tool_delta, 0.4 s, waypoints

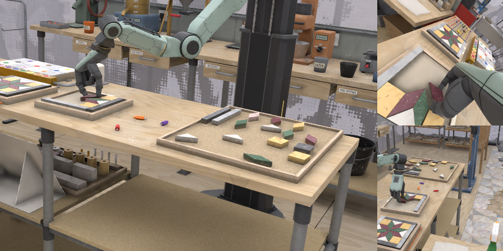R -330 488 1838, 22 97 -10, -87 24 43, 24, tips 19 26 149, 20 86 150, 8 52 87, -13 48 78. Base. Camera 535, 2 31 95, 100 -8 0

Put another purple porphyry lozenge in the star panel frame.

R499477503502501500499t500500500i500499500m500500502r500500501 B500500500
